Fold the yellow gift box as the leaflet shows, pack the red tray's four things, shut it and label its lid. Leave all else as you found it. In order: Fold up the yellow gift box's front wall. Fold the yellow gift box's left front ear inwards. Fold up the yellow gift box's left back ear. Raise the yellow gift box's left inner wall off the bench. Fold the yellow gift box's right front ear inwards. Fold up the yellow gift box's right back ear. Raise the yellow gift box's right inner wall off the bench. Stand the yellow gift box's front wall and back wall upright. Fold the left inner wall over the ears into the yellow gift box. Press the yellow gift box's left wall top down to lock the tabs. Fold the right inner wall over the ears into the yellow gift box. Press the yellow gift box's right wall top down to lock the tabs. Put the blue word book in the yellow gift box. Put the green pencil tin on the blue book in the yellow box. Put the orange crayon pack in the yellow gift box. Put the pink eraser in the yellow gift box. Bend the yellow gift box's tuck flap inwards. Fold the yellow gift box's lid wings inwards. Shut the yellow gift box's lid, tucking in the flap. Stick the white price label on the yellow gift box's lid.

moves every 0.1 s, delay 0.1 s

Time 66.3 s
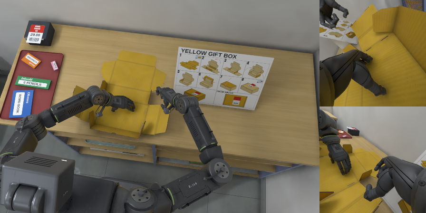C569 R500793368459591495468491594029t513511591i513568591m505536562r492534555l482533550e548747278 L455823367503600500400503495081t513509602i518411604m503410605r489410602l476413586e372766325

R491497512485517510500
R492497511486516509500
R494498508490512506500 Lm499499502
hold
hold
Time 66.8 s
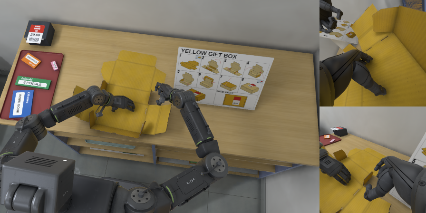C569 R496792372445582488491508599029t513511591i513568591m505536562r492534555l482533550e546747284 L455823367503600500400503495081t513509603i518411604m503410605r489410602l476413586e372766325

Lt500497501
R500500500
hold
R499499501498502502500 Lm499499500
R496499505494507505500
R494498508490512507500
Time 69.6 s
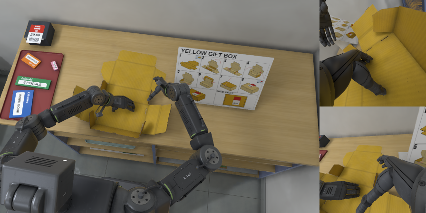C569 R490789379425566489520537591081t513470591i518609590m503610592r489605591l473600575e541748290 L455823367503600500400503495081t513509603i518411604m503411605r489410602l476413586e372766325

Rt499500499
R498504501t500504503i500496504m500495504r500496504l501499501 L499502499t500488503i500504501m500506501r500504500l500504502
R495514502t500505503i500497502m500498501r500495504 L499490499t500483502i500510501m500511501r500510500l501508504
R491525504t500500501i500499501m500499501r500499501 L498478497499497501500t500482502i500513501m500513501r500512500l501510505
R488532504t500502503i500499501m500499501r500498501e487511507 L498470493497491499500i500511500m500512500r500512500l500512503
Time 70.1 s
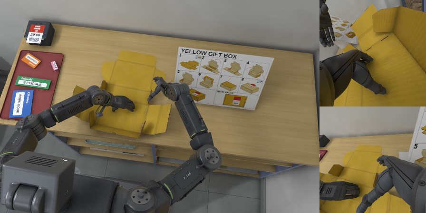C569 R490791379425566489519538591081t513472591i518608592m503608593r490608591l475601574e541749290 L455823366502600500400502495077t512505604i518416606m503413605r489415602l477418589e372765325

R487533503t500510507i500492505m500495503 L496468489494485498500t500491500i500510500m500511500r500512500l500511502
R487531501t500501501i500497502m500497502 L495471485492481497500t500491500i500510500m500512500r500512500l500506500
R489528500t500507504i500495503m500496502 L495474485491479497500t500497500i500510500m500512500r500511500l500504500
R492525500t500496497i500502499m500501500 L496476484491478497500t501488498i500506499m500503499r500504500
R494521500i500502499 L496476485491478497500t500501500i500501500m500501500r500501500l500501500
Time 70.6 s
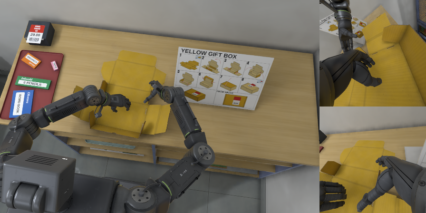C569 R485804381425565489519538591081t513477596i518603595m503605595r490606591l476601575e535754293 L454812363505600493403503476040t513486605i518434606m503434606r490434602l477431592e364765325

L496476485491478498500t500497499i500504499m500502499r500502500l500503500
L495477484491478497500t501485496i500511498m500508499r500502500
L495480483492478497500t499500500i500501500m500502500
L495484482492477496500t500504501e489506489
L496489480493478495500m500498501
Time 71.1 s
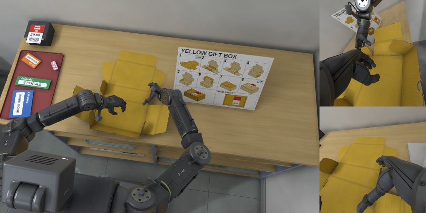C569 R484809381425566489519538591081t513474593i518605594m503606595r490606592l476601575e533756293 L452802356513598483417501444025t513477603i518441605m503439605r490437602l477435592e358767320

L496494479493478494500
L496498478494478493500
L497500477495478492500
L497501476496478492500
L497502476496478492500
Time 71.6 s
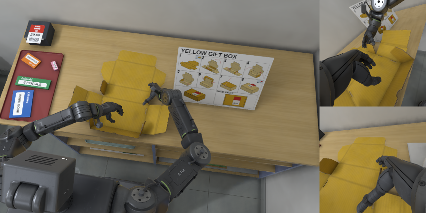C569 R484809381425566489519538591081t513474593i518605594m503606595r490606592l476601575e533756293 L451800347528594481439502421034t513484605i518438605m503437605r490437602l477435592e354773310

L497502476495478492500
L497502476495478492500
L496502476495478492500
L497506479496479493500
L497516484497483495500
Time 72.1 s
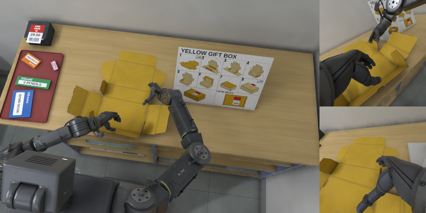C569 R484809381425566489519538591081t513474593i518605594m503606595r490606592l476601575e533756293 L450800338543589486466501406034t513484605i518438605m503437605r490437602l477435592e354781296

L499525491498489496500
L500531497499494498500
R499500499 L500532501
L500530503e501501496
L500525503
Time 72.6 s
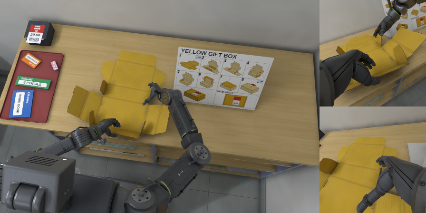C569 R484809381425566489520538591081t513474593i518605594m503606595r490606592l476601575e533756294 L451810336549587490479500402034t513484605i518438605m503437605r490437602l477435592e355784287

L500516502
hold
hold
L499500499
hold
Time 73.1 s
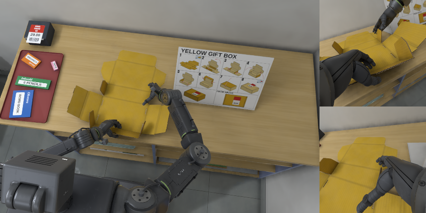C569 R484809381425566489520538591081t513474593i518605594m503606595r490606592l476601575e533756293 L451816337549587490479500402034t513484605i518438605m503437605r490437602l477435592e355784287

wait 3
R499498498
hold
R499498498
hold
hold
Lt500494500i500504500m500505500r500505500l500504500
Li500505500
L500499499t500494500i500505500m500506500r500505500l500504500
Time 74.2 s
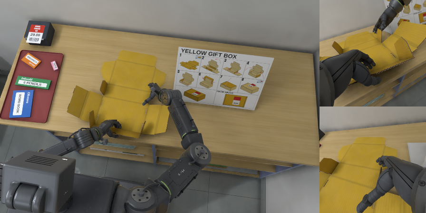C569 R484809381425566489520538591081t513474593i518605594m503606595r490606592l476601575e533756293 L451816337549587490479500402032t513483605i518438605m503438605r490438602l477436592e355784287

Lt500495500i500505500m500506500r500505500l500505500
Lt500495500i500505500m500506500r500505500l500505500
Li500505500m500506500r500505500l500505500
Lt500495500i500505500m500506500r500506500l500505500
Lt499495500i500505500m500506500r500506500l500506500
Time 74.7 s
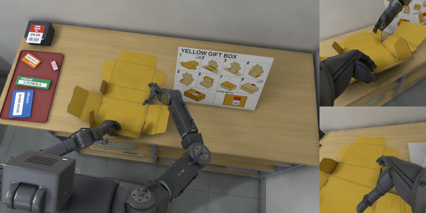C569 R484809381425566489520538591081t513474593i518605594m503606595r490606592l476601575e533756293 L451816337549587490479500402014t513474605i518447605m503449606r490447602l477444592e355784287

Lt499499500i500505500r500506500l500506500
Li500505500m500501499r500500499l500506500
Li500506500l500506500
Li500506500l501505500
Lt501491498i500503499m500504499r500501500l501502499
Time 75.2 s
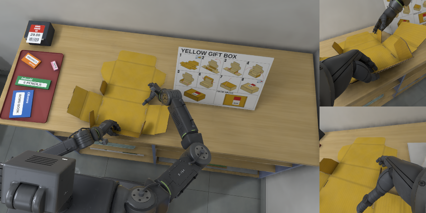C569 R484809381425566489520538591081t513474593i518605594m503606595r490606592l476601575e533756293 L451816337549587490479500402009t512474605i518454606m503451606r489449602l476452592e355784287

Lt502482494i499505496m501505498r500501500l501503499
Lt503475490i499509494m501507497r500502499l500503499
Lt502478491i499509494m501508496r500503499
Lt501482492i499511494m500509496
L499501499t501483493i499511495l500504499
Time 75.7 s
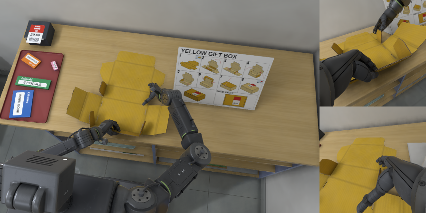C569 R484809381425566489520538591081t513474593i518605594m503606595r490606592l476601575e533756293 L451815337549587490479501402001t513468603i517457604m504452605r489450602l477453592e355784288

L499500499
hold
hold
hold
L499500499
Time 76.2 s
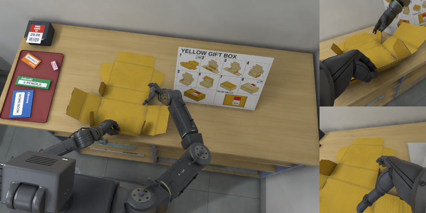C569 R484809381425566489520538591081t513474593i518605594m503606595r490606592l476601575e533756293 L451815337549587490479501402000t512468603i516457604m503453605r489451601l476454592e355784288

L499500500
hold
L500500500i500509496l501503499
hold
hold
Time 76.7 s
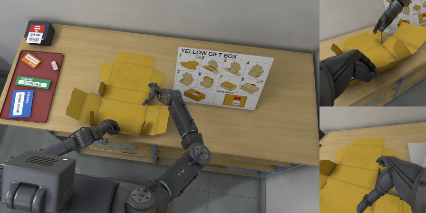C569 R484809381425566489520537591081t513474593i518605594m503606595r490606592l476601575e533756293 L451815337549587490479501402000t512468603i516457604m503454605r489452601l476455592e355784288

R496500496500499500500 L499502499
R494500493500498500500 L499504499
R494500492 L500504502
R496500494 L501504505
R497500491 L501503507
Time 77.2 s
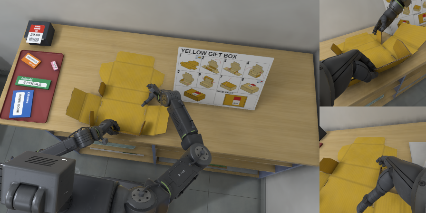C569 R482809379426566488518537591081t513474593i518605594m503606595r490606592l476601575e533756292 L451815338549587490479501402000t512468604i516458604m503455604r489452601l476456592e355784288

R497500487501500500500 L501503508
R496496484502501500500 L501503509
R496492482503502499500 L501502508t500482493i501508497m501504499r500501500
R494489482504503499500r500499501
R494489481505504499500m499497501 L500503503
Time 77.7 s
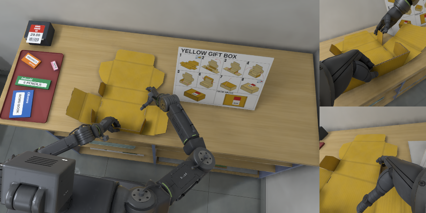C569 R481808374426567491520535592081t513474593i518605594m504609594r489608591l476601575e537756289 L451815341549587490479500402000t513468604i517458604m504457604r489452601l477457591e356784290

R493490479505504499500m499495502
R493492478505504499500m498494503r501497502
R493494478505503499500m497492503r502496503 Li499506497r500501500
R493495478505503500500m496491504r502495503
R493498477505503500500r504493504
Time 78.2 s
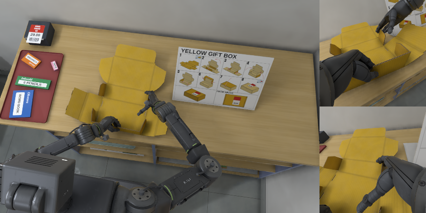C569 R479804366427569501526526593081t513474593i518605594m506607594r487610590l476601575e542756280 L452815341549586489479500402000t513468604i517458604m504457604r489454601l477457591e356784290

R492500476504504500500m495493503
R492503476504504499500r505492505
R492506477504504499500r505491505
R492508478504504499500r505490505e501509481
R492511478504504499500r505489505
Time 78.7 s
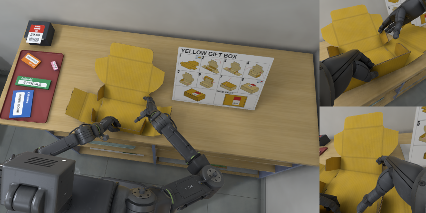C569 R477804359429570510530518594081t513474593i518605594m507604595r488610590l476601575e544758273 L451815341549587490479500402000t513468604i517458604m504457604r489454601l477457591e356784291

R493513479503504499500m491496502r505489506
R493515480503504499500m490497502r504489506
R494517484505503499500m489498502
R495518489507501498500m488499501r504489506
R497519493508500498500r504489505 Lt499483493i500508497m500504498r500501500l500501500
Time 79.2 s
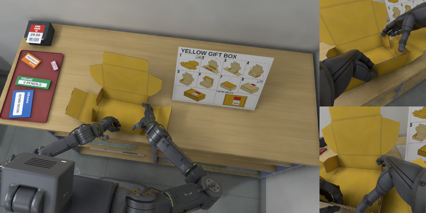C569 R474807352433571520536507593081t513474593i519605594m508602596r489608591l476601575e543763264 L451815341549587490479500402000t513467604i517457604m504456604r489454601l477456591e356784291

R498518496508500498500m487501500r504489505
R498515498m486501500r504488505
Rm485502500
R499511501498500501500m485502499
Rt496502502m486502499r505488506
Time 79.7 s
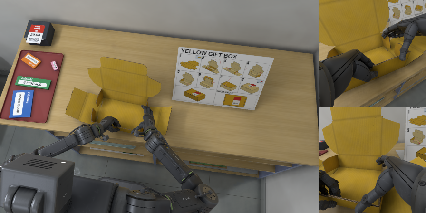C569 R474809350436571529535494593081t516471592i518605594m507603597r488607591l476601575e539768257 L451815341549587490479501402000t513467604i517457605m504456604r489454601l477456592e356784291

R499510501t495503502m485502498r506488506
Rt493503502m485502498
R499510501t495500500i499496504m493496504r503492505l501495505
R499510500m495496503r502494504
R499510499i500494504m496495503 Lt499484493m500505497r501501500l501503499
R498509498t496507504i499495502m495498500r501491506l500497503
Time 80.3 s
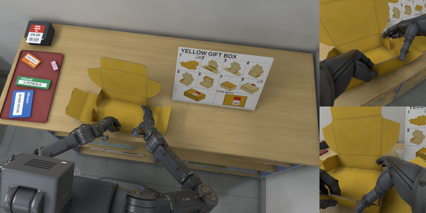C569 R474809350436571529535494593081t517472593i518603596m509603598r489606592l476597579e539768257 L451815341549587490479501402000t513467604i517457605m504456604r489454601l477456592e356784291

R498509498i499496501r501490506
R499508499
hold
hold
hold
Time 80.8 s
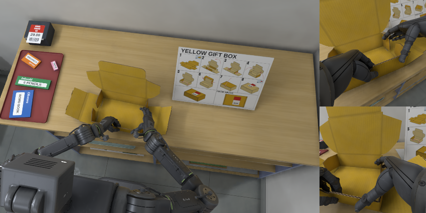C569 R474810349435571528535495593081t517476595i519598598m510600598r488604595l476594581e539768257 L451815341549587490479500402000t513468604i517457604m504456604r490455601l477457592e356784291

Rt496505503i499498502m494498502r502491505l500498501
hold
R500507501
R499507500
R499507499t496508503i499496501m494497502r502490505l500498502
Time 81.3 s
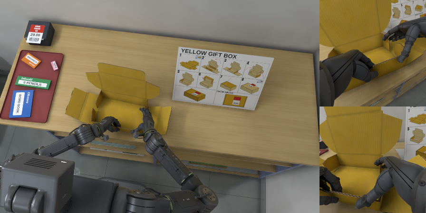C569 R473810348435571528535495593081t516478597i519595601m509597599r487602596l476592583e539769256 L451815341549587490479501402000t513468603i517457604m504456604r490455601l477457592e356784291

R499507499t497506503i499497501m494498502
Rt497505502
R500506500i499499501m494500501l500498501
Rt498505502i499499501m494500501r503492503l500498501
Ri499498501m494499501r503491503l500498501
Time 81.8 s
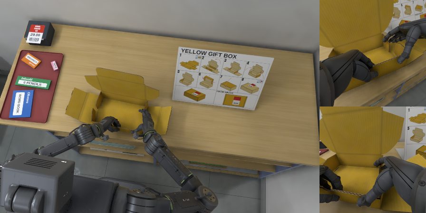C569 R473811348435571528535495593081t515483599i518592602m509594602r487598599l476589585e539769255 L451815341549587490479500402000t513468604i517457604m504456604r490455601l477457592e356784291

Rt498505502i499498501m494498501r503491503
Rt498506502i499497501l500499501
Rt498506502m495499501
Rt498507502i499498501
Rt498508502i499498501m495500501
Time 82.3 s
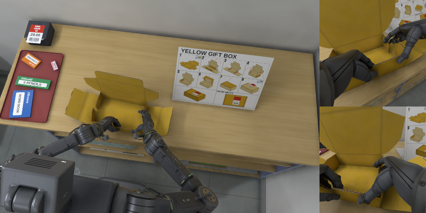C569 R473811347435571528535496593081t515486601i518588604m508591603r487595600l476588586e539769255 L451815341549587490479500402000t513467603i517457605m504456604r490455601l477457592e356784291

Rt498508502i499497501m495500500 Lt498484494r500501499
Rt498509502m495499500
Rt498505501i500499500m495500500
Rt498501500i500503499m495502500 Lt499491497i500505498m500503499l501501500
Rt498498499i500505498 L499502500t500498500i500501500m500501500r500500501l500501500
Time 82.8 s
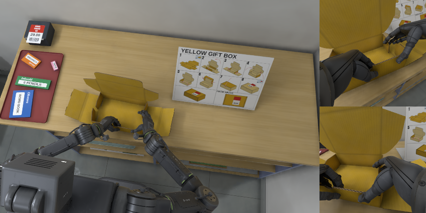C569 R473811347435571527535496594081t515489602i518585605m508590603r487594600l476587586e539768255 L452815341549587490479501402000t512467604i517457605m504456604r490455601l477457592e356784291

Rt498497499m495503500 L499501500t500501500i500499500m500499500r500499500l500499500
Rt498497499i500504499 L500499500t500501500i500499500m500499500r500498500l499498500
Rt498500499m495503499 L500498501t500502499i500498499m500498499r500497500
Rt499504501i499500500m495502499 L500497501t500502500i500498500m500497500r500497500l499496500
L500496501t500508500i500490500m500491500r500492500l500492500
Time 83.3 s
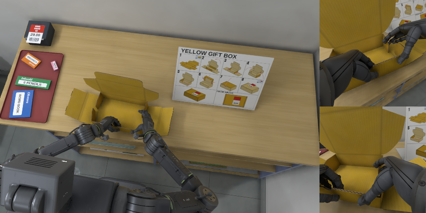C569 R473811348435571528535496594081t514484600i518591603m508590604r487593601l476587586e539769255 L451815341549587490479500402002t513469604i517455605m504454604r490453601l476455592e356784291

Rt499506502i499497501m495500500r502493502l500498501 L500496501t500513500i500485500m500486501r500488501l500484500
Rt499506502i499497501m495500501 L500491500t500517500i500481500m500483501r500484501l500480500
Rt499506502i499496502m495499501 L500478500t500515501i500484501m500484501r500488501l500484500
Rt498506502 L496466502501502500500r499489500l501491499
Rt498503501i500499501 L488461505503506502500t500505500l501495499
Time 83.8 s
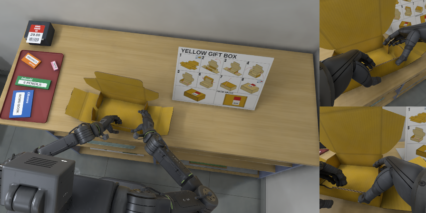C569 R473811348435571528535496593081t515488602i518588604m508591604r487592601l476585587e539769255 L452811341549587490479500402039t513486604i517435605m504436605r490437602l476433592e357784291

Rt498501500i500501500m495500501 L479465509506512503500e473478525
Rt498499499i500502499m495500500 L472474513508517504500l500498500
Rt498498499i500503499m495501500 L466483516510520504500
Rt498498499 L463490517511521505500
L462492517511522505500
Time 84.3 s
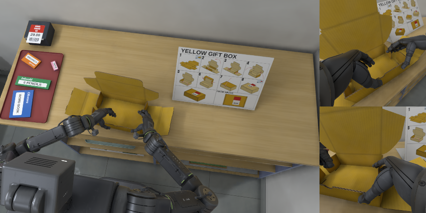C569 R473811348435571528535496593081t514487601i518586605m508590604r487591601l476585587e539769255 L443799345544589490464507407048t513491604i517431606m504430605r489430602l477428592e346775300

Rt499499500 L463493517511522505500
Ri499502499 L463493517511522505500
L462493517511522505500
Rt499500500 L460494518512522504500
L456498519512522502500
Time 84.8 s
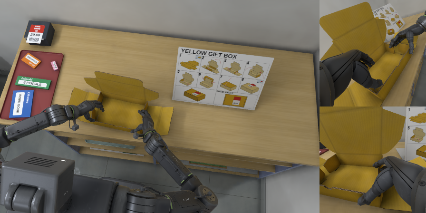C569 R473811348435571528535495593081t514484601i518588604m508590604r487591601l476585587e539769255 L428796352534594492436517425048t513491604i517431606m504430605r489430602l477428592e330759305

L451503521513521499500
L446508524513520497500
L442512526514519494500
L440514527514518492500
L439516527515518490500
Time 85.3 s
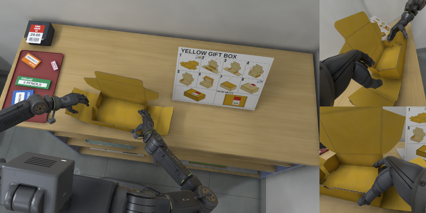C569 R473811348435571528535495593081t514484600i518588605m508590604r487591601l476585587e539769255 L408798361533594499418528451048t513491604i517431606m504430605r489430602l477428592e320744304

L440516526515518490500
L444515524514517490500
L453513520512515492500
L466510514509511494500
L482505507
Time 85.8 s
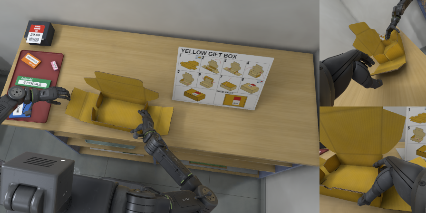C569 R473811348435571528535495593081t513484600i518588605m508590604r487591601l476585587e539769255 L384804372546588507414546479048t513491604i517431606m504430605r489430602l477428592e322752301

L493502502
L499501500501502500500
hold
hold
hold
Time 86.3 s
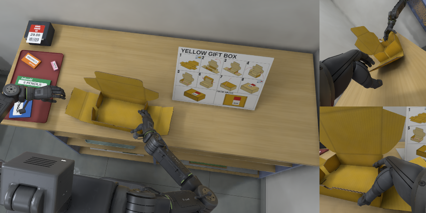C569 R473811348435571528535495593081t513484600i518588604m508590604r487591601l476585587e539769255 L379805374549587508415550486048t513491604i517431606m504430605r489430602l477428592e325754302

hold
hold
L502499500
L503499500
hold
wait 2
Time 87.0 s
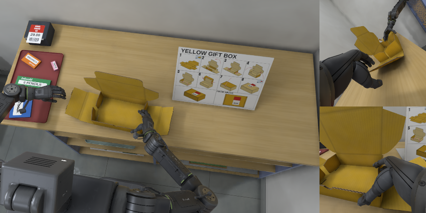C569 R473811348435571528535495593081t513484600i518589604m508590604r487591601l476585587e539769255 L380805374549587508414550486048t513491604i517431606m504430605r489430602l477428592e325754303

R501504501m496502500
R501503502t499500500i500503499r502497500l500502499
Rt499499499i500506497m496505498r502502499l500506497
Ri500507496m496506497r502506497l500507496
R501503501i499506496m496505497l501504497
Ri499505497m495503498r503503498l500503497
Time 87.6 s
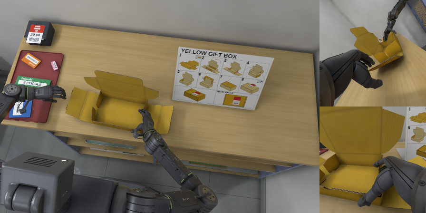C569 R473811349435571528535496593081t513482599i518592603m508594602r487595599l476590585e539769256 L380805374549587508414550486048t513491604i517431606m504430605r489430602l477428592e325754303

Rm494502499r503502499l500503497
Rr504501500
Rm493501500l500502499
Rm492500501r505500501
Rm491500501r505499501
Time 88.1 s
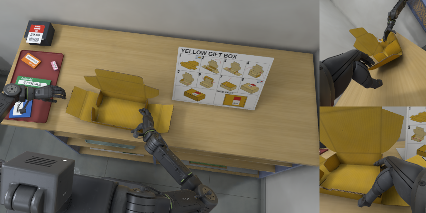C569 R473811349435571527535496593081t513482599i518593602m508598600r487599597l476594581e539769256 L380805374549587508414550486048t513491604i517431606m504430605r489430602l477428592e325754302

Ri500503498m491499501r506498501
Ri500502499r506496501
Rt500502501i500495502m495498500r504492504l500495503 L500507499500499500500
R501503501t500507503i500492503m496497501r503488505l500492505 L499517500
R501503501 L500527500500498500500
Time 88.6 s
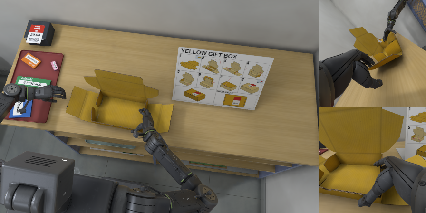C569 R473811349435571528535496593081t513482599i517592603m507597601r487599598l476593582e539769256 L380806374549587508414550486048t513491604i517431606m504430605r489430602l477428592e325755302

R501504501t500507503i500497501m496498501l500496503 L503531500
R501504501i500499500r502490503 L508524500500499499500
Rt499505501i500499500m496499500r502490502 L514512498500501498500e510508505
Rt499504501m495498501r502490502l500498501 L519497498501503497500e504502504
Rt499503501m495499501 L520485498501504497500
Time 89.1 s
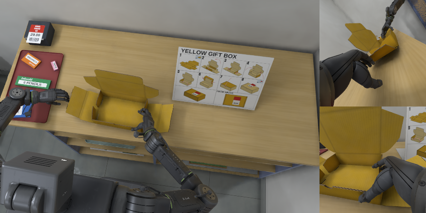C569 R474811349435571528535496593081t514489602i517582606m508593602r487594600l476586587e539769256 L382815374550586509415551485048t513491604i517431606m504430605r489430602l477428592e330760304

Rt499501500i500504499r503492502 L523476499501504497500
Rt499500500m495500500 L526471498500505498500
Rt499499500i500505499 L532470498500507499500
Rm495500500 L538472498500509499500m499499500
Rt499499500 L543477498500511499500
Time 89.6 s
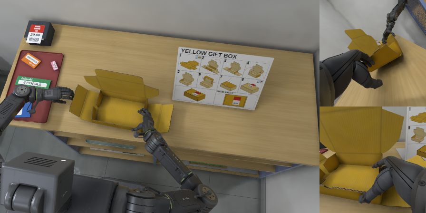C569 R473811349435571528535496593081t513488602i517583606m509593603r487591600l476584588e539769256 L391807374554584506416554491048t513491604i517431606m504431605r489430602l477428592e330758305

Ri500502500 L547482498500513499500
L549488497500514500500e524502524
L548493498500514500500
L545499497500512500500
L542504497500510500500i501499499
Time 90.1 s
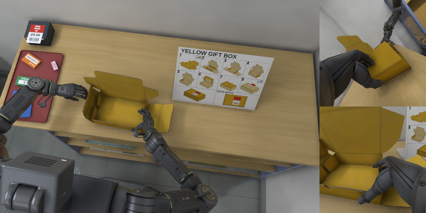C569 R473811349435571527535496593081t513486602i517584606m509592603r487590601l476584588e539769257 L409800373554584496416554505048t513491604i517432606m503430605r489430602l477428592e337759313

L537508496500507500500
L533511496i500498499
Rt499500500 L527514496
L522517496m501499500
L516515496i500500501
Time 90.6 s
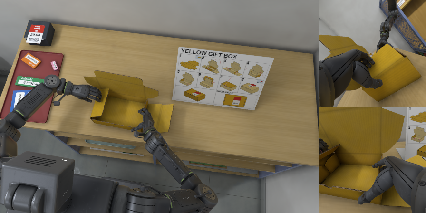C569 R473811349435571528535496593081t514486602i517584606m509592603r487590601l476584588e539769257 L424803371554584491417555514047t513491604i518430605m503432605r489430602l477428592e348762318

hold
Lm500498501
Lt500498500
hold
Lt501497501
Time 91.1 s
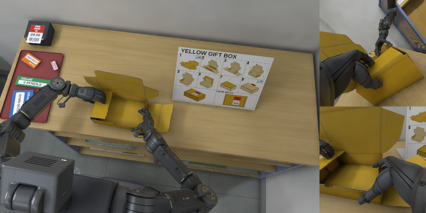C569 R473811349435571527535496594081t513486602i517585606m509592603r487590601l476584588e539769257 L428807370554584491417555513051t512493604i518430606m504430605r489430602l477428592e351764318

L502501499500500501500t501496501
L503503500501500502500r500502500l500502500
L505505501501501505500t501490500i500504500m500502500r500505500l500505500
L507508501502501509500
L508511500502500514500
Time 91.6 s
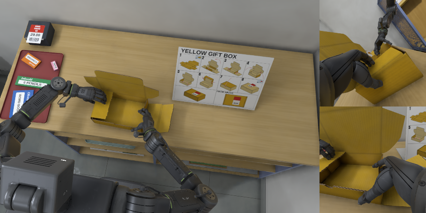C569 R473811349435571527535496594081t513486602i517585606m509593603r487590601l476584588e539769257 L428807371551585491416552514049t513491605i518431606m504429605r489433602l477432592e351764319

L507512499503500517500t500495499m500503499e500489510
L506512499503500517500m500501500
L504508499502500512500
Lt500495500
L501502499t500496500
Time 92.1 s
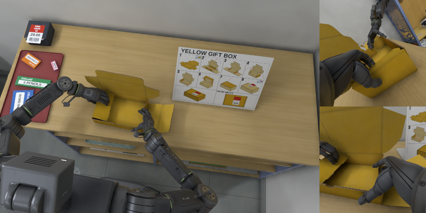C569 R473811349435571527535496594081t513486602i517585606m509593603r487590601l476584588e539769257 L430811371533594494407534516044t513489604i518433605m504431605r489435602l477433592e352760323

Lt500498500i500499500
Lt500499500
Lt500501500i500498500m500499500
L502503500501500503500
L503505501501501509500
L504506502502501514500i500499500
